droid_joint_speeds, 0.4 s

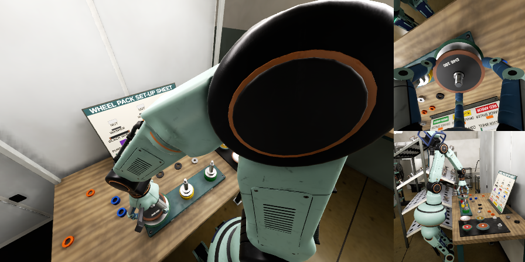R joints -36 6 130 -8 38 8, 274 200 986, 1 0 -100, 84 55 1, 94, tips 0 -56 146, 48 27 147, -47 26 147. Torso joints 281. Base. Head -36 44. Camera 38 161 1536, 58 -43 -69, -59 -80 0

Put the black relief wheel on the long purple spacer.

[0.00, -0.01, 0.00, 0.00, 0.01, 0.00, 0.35, 0.000, -0.036, 0.002, 0.049, 0.025, 0.005, -0.050, 0.028, 0.006, 0.000, 0.000, 0.000, 0.000, 0.00, 0.00]
